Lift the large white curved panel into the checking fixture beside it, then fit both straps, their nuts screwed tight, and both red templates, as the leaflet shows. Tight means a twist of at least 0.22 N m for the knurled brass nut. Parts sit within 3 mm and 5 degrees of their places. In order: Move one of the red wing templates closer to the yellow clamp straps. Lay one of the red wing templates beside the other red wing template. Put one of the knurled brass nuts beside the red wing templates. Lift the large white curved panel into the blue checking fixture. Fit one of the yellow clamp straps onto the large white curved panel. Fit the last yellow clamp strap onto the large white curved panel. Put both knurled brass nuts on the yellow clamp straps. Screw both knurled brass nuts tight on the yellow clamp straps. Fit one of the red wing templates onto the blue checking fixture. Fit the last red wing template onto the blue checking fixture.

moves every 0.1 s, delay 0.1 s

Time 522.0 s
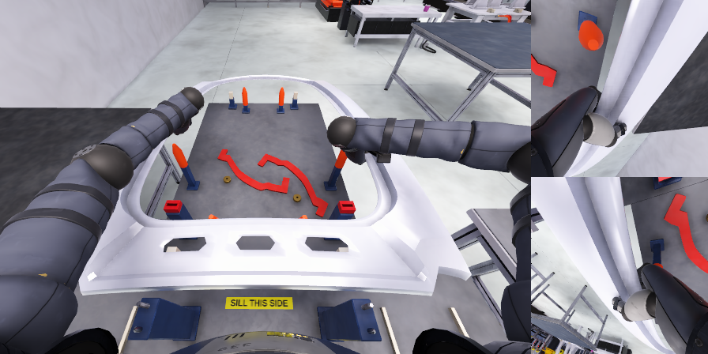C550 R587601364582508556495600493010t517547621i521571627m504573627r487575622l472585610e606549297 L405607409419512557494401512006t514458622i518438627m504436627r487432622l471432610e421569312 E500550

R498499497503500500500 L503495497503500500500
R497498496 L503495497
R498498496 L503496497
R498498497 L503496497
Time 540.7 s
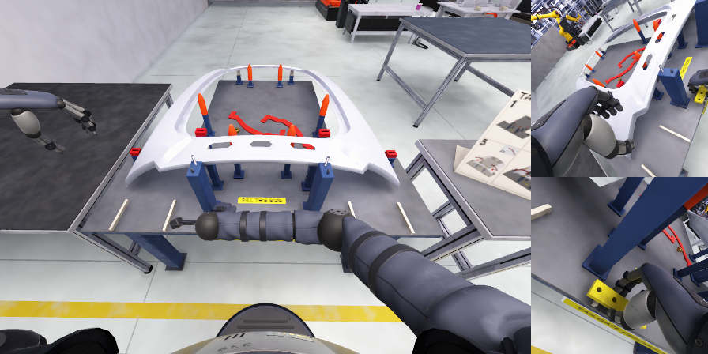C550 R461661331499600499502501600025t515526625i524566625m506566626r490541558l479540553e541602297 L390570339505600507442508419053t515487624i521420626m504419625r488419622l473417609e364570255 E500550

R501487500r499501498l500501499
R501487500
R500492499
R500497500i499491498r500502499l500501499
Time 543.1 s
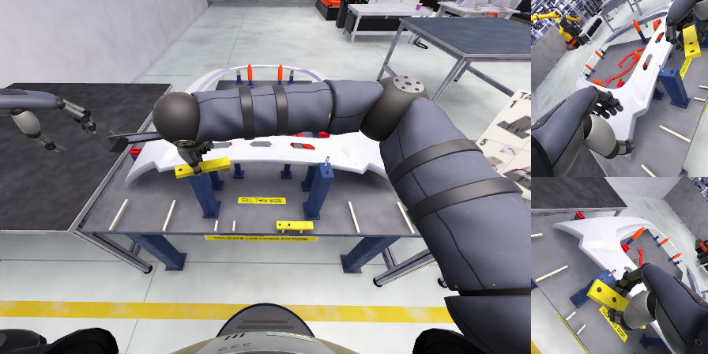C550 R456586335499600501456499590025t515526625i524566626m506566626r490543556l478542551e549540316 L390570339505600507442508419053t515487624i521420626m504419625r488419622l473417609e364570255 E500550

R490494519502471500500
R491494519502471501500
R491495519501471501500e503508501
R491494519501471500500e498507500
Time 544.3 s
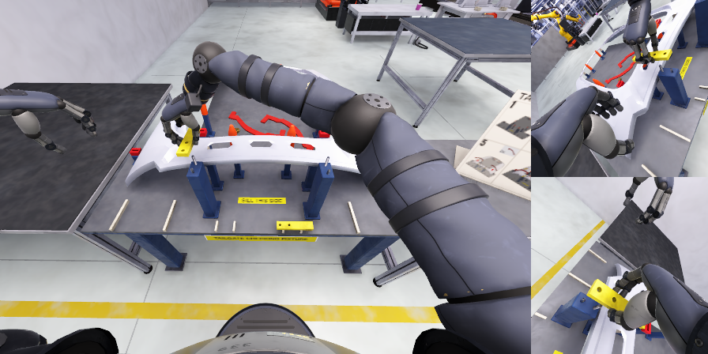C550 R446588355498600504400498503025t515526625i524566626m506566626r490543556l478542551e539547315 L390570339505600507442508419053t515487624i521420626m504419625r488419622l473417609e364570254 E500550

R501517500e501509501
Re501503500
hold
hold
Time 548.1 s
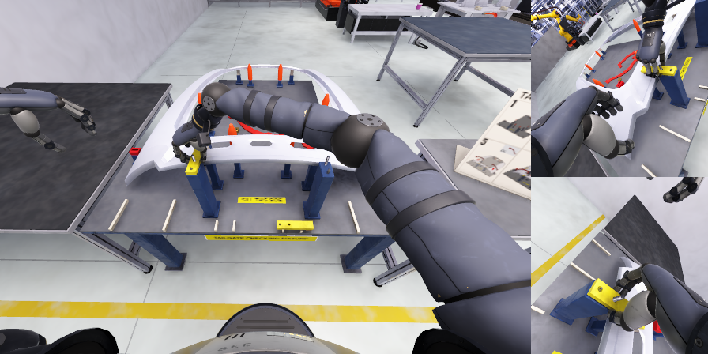C550 R446603355498600510400498503030t515524625i523569625m506569626r490543556l478542551e541554316 L390569339505600507442508419053t515487624i521420626m504419625r488419622l473417609e364570255 E500550

Rt500489500i500511500m500511500r500498503l500498504
Ri500510500m500511500r500499503l500499503
Rr500498506l501498506
Rr500499503
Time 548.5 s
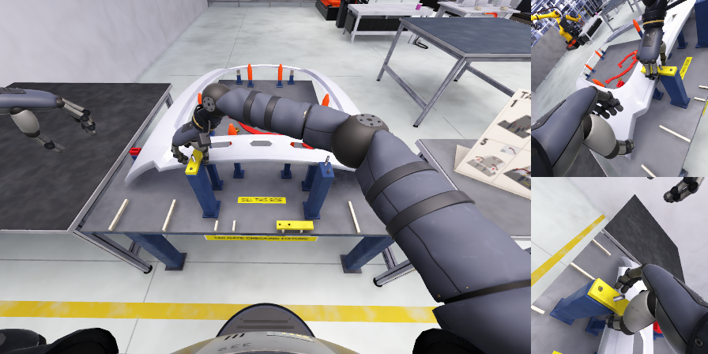C550 R446603355498599510400498503051t515514625i523579625m506580626r490542559l478540554e541554316 L390569339505600507442508419053t515487624i521420626m504419625r488419622l473417609e364570255 E500550

Rl500500503
Rr500500502l500500502
R500497500
R501483500r500500502e500487501
R504469501t500501500r500500502l501500501
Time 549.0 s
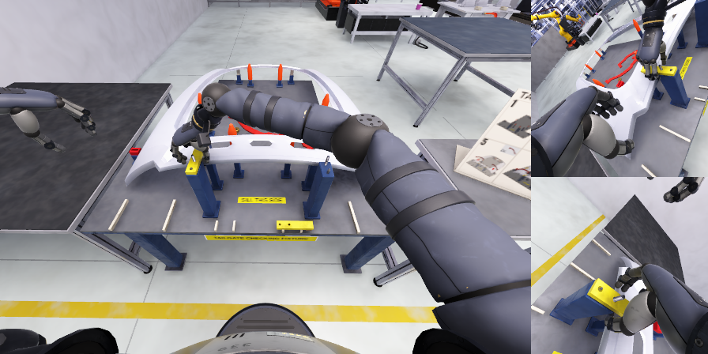C550 R446602355498600510400498503053t515513625i523580625m506581626r490541563l478539558e541552316 L390569339505600507442508419053t515487624i521420626m504419625r488419622l473417609e364569255 E500550

R515470506500505501500r500500502
R527480510499512501500
R537491509498518501500r500499501
R543498503498522502500r500499501e549484500
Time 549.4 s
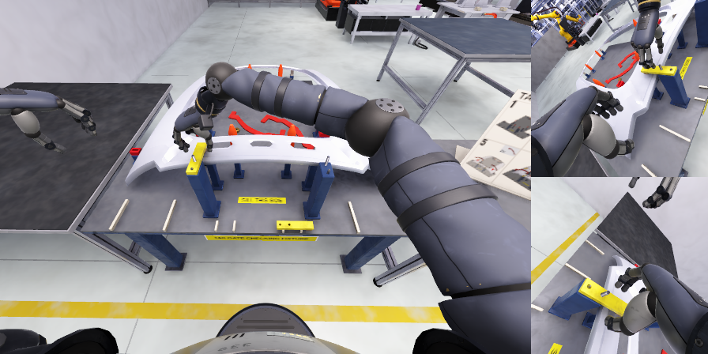C550 R454591358498600509401497515052t515513625i523580625m506581626r490541565l479539559e553546317 L390570339505600507442508419053t515487624i521420626m504419625r488419622l473417609e364570255 E500550

R551501489498523502500
R558501476498524501500
R562503466497524501500
R562506462497524501500
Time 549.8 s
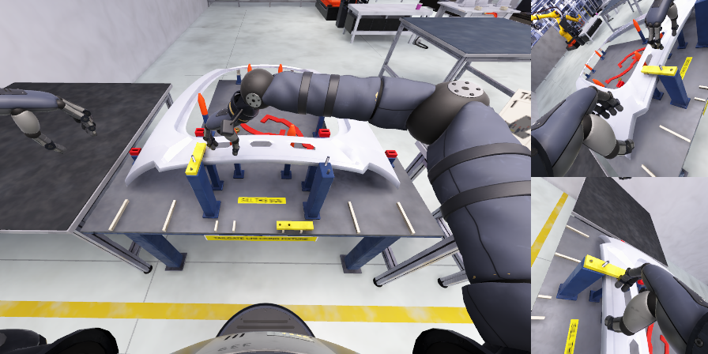C550 R477592352498600508413495548052t515513625i523580625m506581626r490540566l479539559e579538312 L390570339505600507442508419053t515487624i521420626m504419625r488419622l473417609e364570255 E500550

R554513467497524501500
R544520475497524500500e534502485
R534532483497524500500
R528541489498524500500
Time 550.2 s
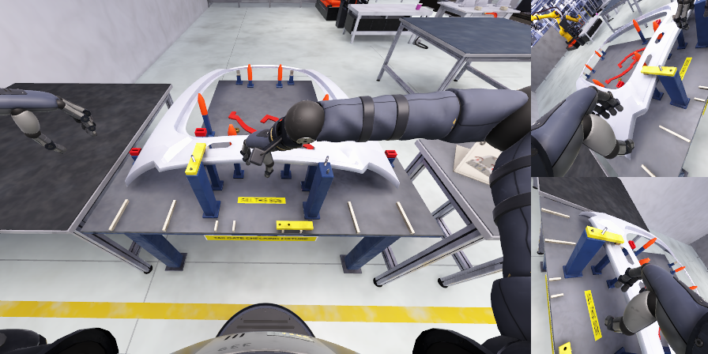C550 R499599338498600505436495576052t515513625i523580625m506581626r490540566l479539559e596540306 L390570339505600507442508419053t515487624i521420626m504419625r488419622l473417609e364570255 E500550

R527549491498524499500
R529553491498524499500e505534498 Le500500500
R529555491498524500500e504534497
R528555491498524500500
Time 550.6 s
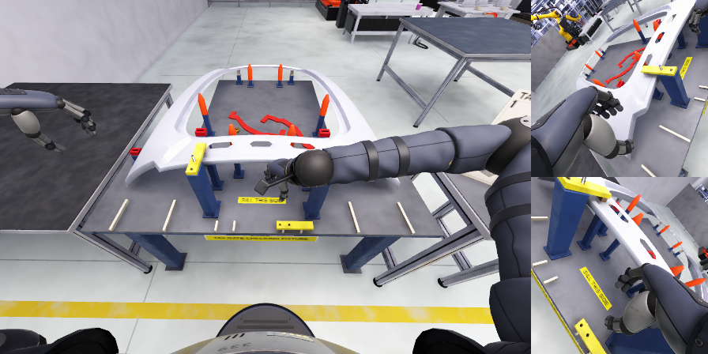C550 R511620334499600502467498594052t515513625i523580625m506581626r490540566l479539559e599554304 L390570339505600507442508419053t515487624i521420626m504419625r488419622l473417609e364570255 E500550

R527554491498524500500
R524553492499523499500e499538494
R516548495499514499500e495529496
R507540497e495521497
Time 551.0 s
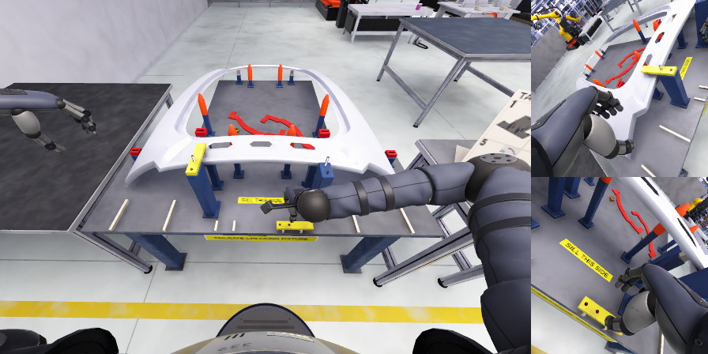C550 R522644330500600500500500600052t515513625i523580625m506581626r490540566l479539559e599570302 L390570339505600507442508419053t515487624i521420626m504419625r488419622l473417609e364570255 E500550

R503523499
R500507499
hold
hold
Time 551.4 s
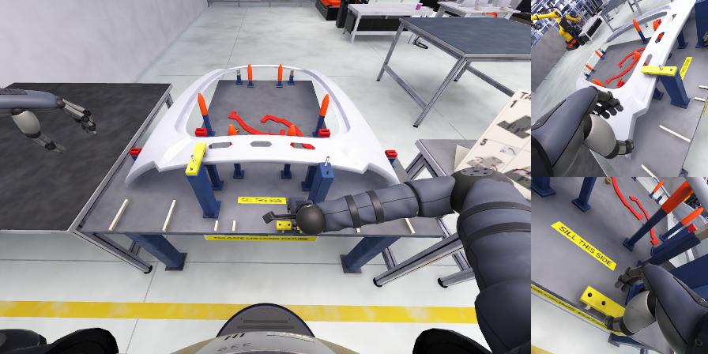C550 R523652330500600499502501600052t515513625i523580625m506581626r490540566l479539559e598573301 L390570339505600507442508419053t515487624i521420626m504419625r488419622l473417609e364570255 E500550

hold
hold
hold
R500499501
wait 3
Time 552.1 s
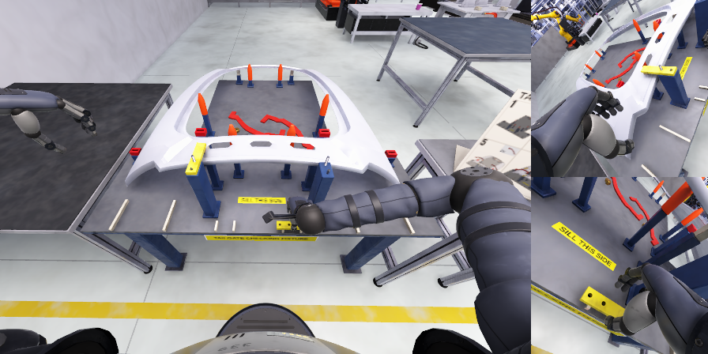C550 R523652330500600499502501600052t515513625i523580625m506581626r490540566l479539559e598573301 L390570339505600507442508419053t515487624i521420626m504419625r488419622l473417609e364570255 E500550

R500511500500501500500
R500520500
R500521499
R500517500
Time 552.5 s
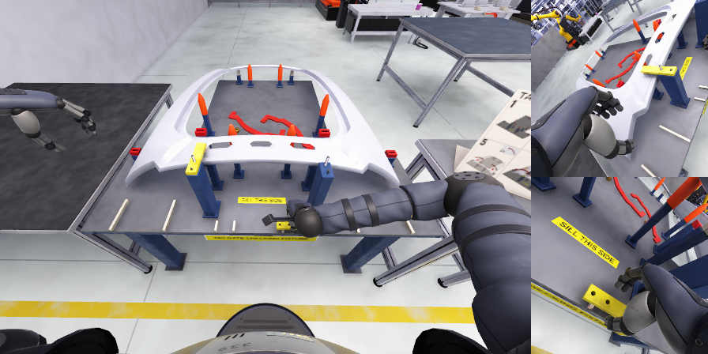C550 R523658330500600499502501600052t515513625i523580625m506581626r490540566l479539559e597577301 L390570339505600507442508419053t515487624i521420626m504419625r488419622l473417609e364570255 E500550

R500514499e495506500
R500511499
R500506500
hold
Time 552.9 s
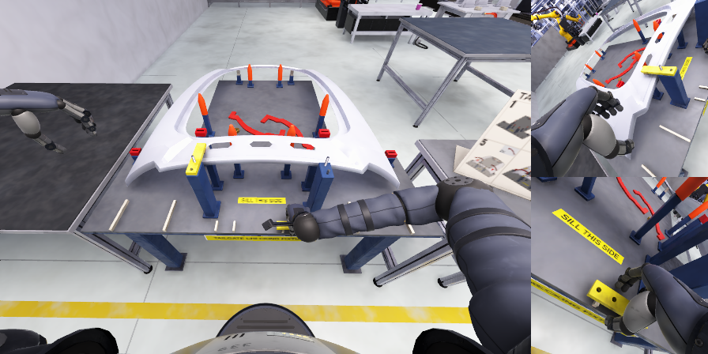C550 R523663330500600499502501600052t515513625i523580625m506581626r490540566l479539559e595579300 L390570339505600507442508419053t515487624i521420626m504419625r488419622l473417609e364570255 E500550

hold
Rt500504500i500496500m500495500
Rt500505500i500495500m500494500
Rt500505500i500495500m500494500
R500500500t500505500i500495500m500494500
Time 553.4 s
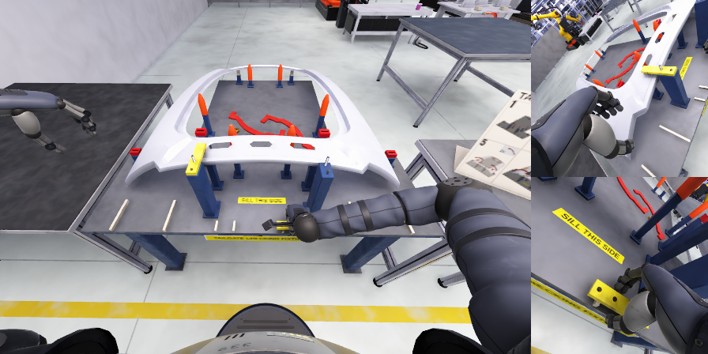C550 R523663330500600499502501600043t515518625i523575625m506575626r490540566l479539559e595579300 L390570339505600507442508419053t515487624i521420626m504419625r488419622l473417609e364570255 E500550

Rt500504500i500495500m500494500
Rt500504500i500495500m500494500
Rt500505500i500495500m500494500
Rt500505500i500495500m500494500
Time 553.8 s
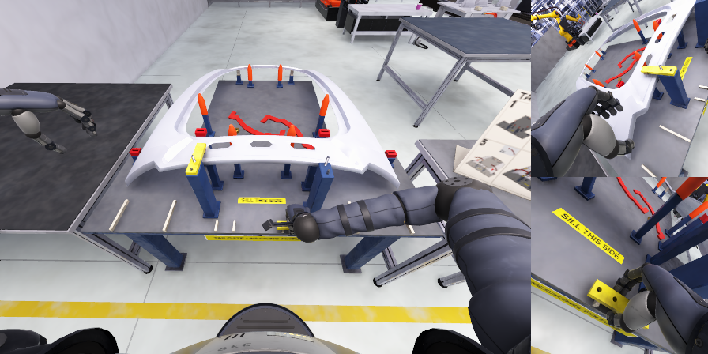C550 R523663330500600499502501600032t515522625i523569625m506569626r490540566l479539559e595579300 L390570339505600507442508419053t515487624i521420626m504419625r488419622l473417609e364570254 E500550

Rt500505500i500495500m500499499
Rt499500500i500495500
Rt500504499i500499500m500496499
Rt500511497i500496498m500493498r500501498l500500499
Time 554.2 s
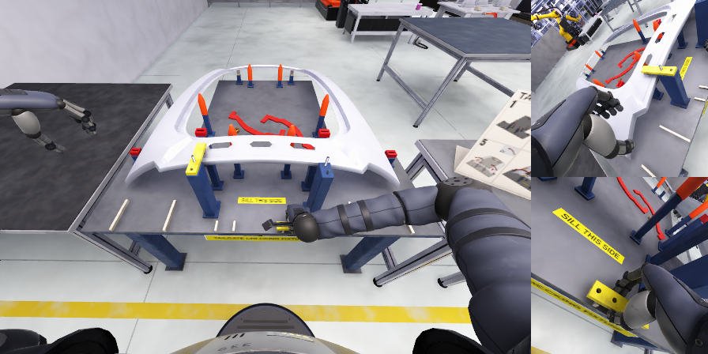C550 R523663330500600499502501600027t515524625i524566626m506566625r490540566l479539559e595579301 L390570339505600507442508419053t515487624i521420626m504419625r488419622l473417609e364570255 E500550

Rt501518496i499494498m500491498r500500497l500500497
Rt502519495i499492498m500490497
R500499500r500500497
R500496500m499490496r500500497l501501498
R500493500l501501498
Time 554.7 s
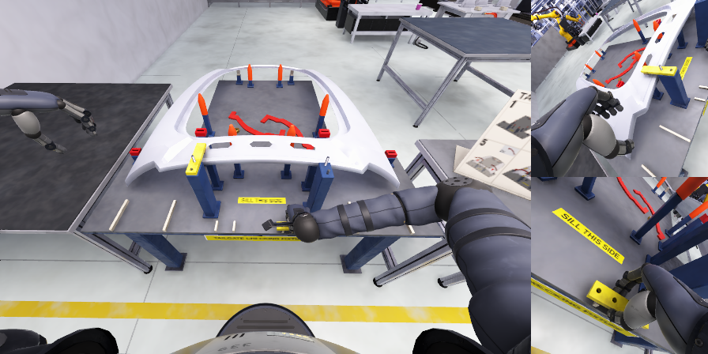C550 R523663330500600499502501600025t516526624i524566625m507566626r490540562l479539556e596579301 L390570339505600507442508419053t515487624i521420626m504419625r488419622l473417609e364570254 E500550

R500491500r500500497l501501498
R500490500l500500498
R500487500
R500486500r500501498l500500498
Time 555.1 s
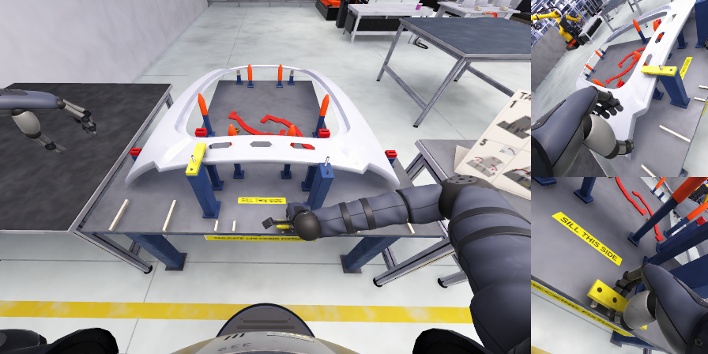C550 R523659330500600499502501600025t516526624i524566625m506566626r490540559l479540554e597577301 L390570339505600507442508419053t515487624i521420626m504419625r488419622l473417609e364570254 E500550

R500491500
hold
Rr499501499l500501499
hold
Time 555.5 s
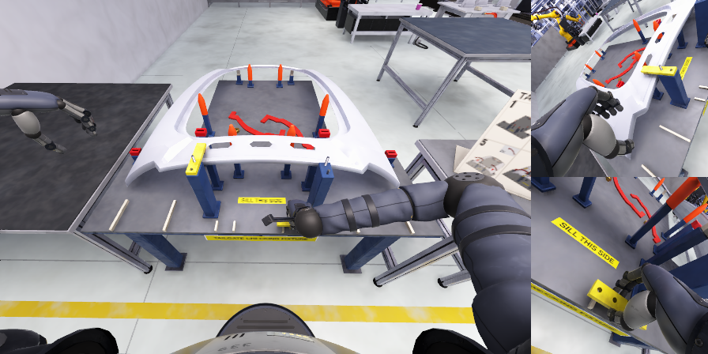C550 R523656330500600499502501600025t516526624i524566625m506566626r490542557l478541551e597576301 L390570339505600507442508419053t515487624i521420626m504419625r488419622l473417609e364570254 E500550

hold
Rt501518495r500501499l500501499
R500488499e501491503
R500468498e505480504
R501453497e508473503
R500449496
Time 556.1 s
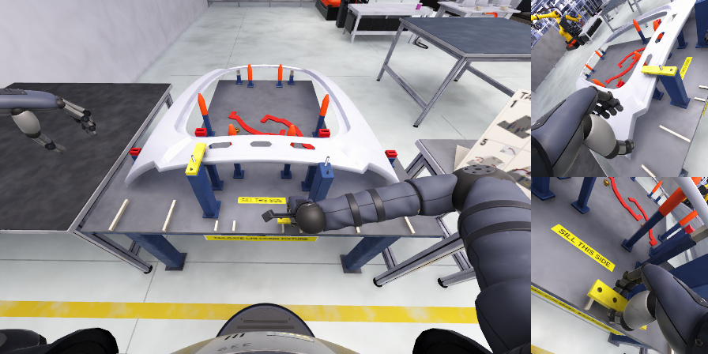C550 R523644329499600500502500600025t516526624i524566625m506566626r490542556l478542551e599569302 L390570339505600507442508419053t515487624i521420626m504419625r488419622l473417609e364570254 E500550

R500449496
R500450496e506473501
R500450496e505471501
R500450496e505471500
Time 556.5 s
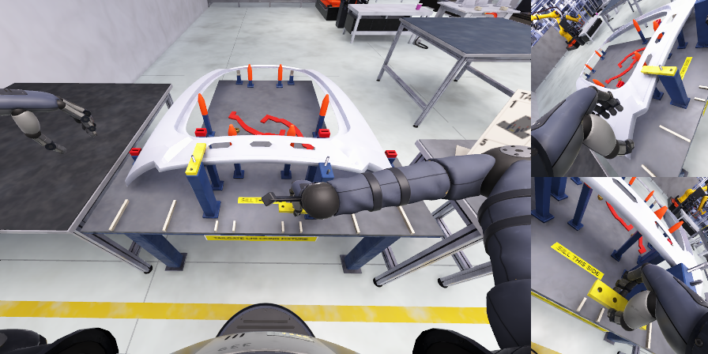C550 R523622327499600500502500600025t516526624i524566625m506566626r490542556l478542551e602557302 L390570339505600507442508419053t515487624i521420626m504419625r488419622l473417609e364570254 E500550

R500447496e503469499 Le500500500
R501441497e504465497
R502443498e504467495
R503452500e504473494
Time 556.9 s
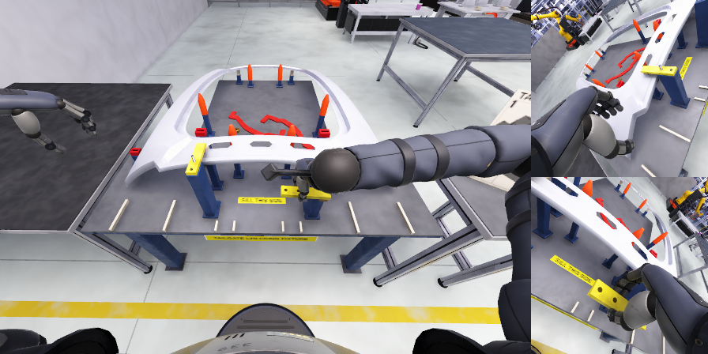C550 R523598326500600500502500600025t516526624i524566625m506566626r490542556l478542551e604543300 L390570339505600507442508419053t515487624i521420626m504419625r488419622l473417609e364570255 E500550

R504466503500494499500
R506479507500484500500
R510489511500476500500
R513493516501472500500
